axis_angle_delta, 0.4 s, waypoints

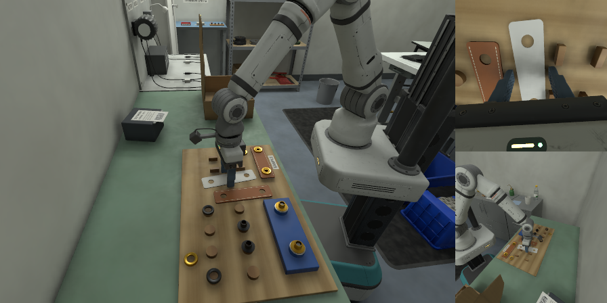R 468 304 23, -1 0 -100, 43 -90 -1, 54. Camera 396 825 501, 11 -80 -60, -99 -16 3

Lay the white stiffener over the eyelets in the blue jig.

position: -0.1 0.0 -0.1; gripper: 3.9
